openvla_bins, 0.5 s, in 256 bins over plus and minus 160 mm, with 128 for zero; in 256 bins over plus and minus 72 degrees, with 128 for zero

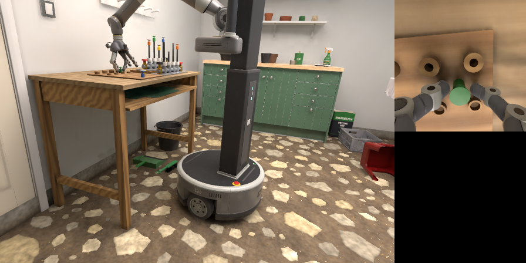R -508 -417 1553, -3 93 36, 46 -31 83, 31, tips 0 -29 175, 30 124 157, 0 26 178, -30 125 157. Base. Camera 999, 5 -95 -32

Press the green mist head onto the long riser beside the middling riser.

128 128 128 128 128 128 3 128 138 124 128 126 130 128 111 122 128 125 131 128 128 128
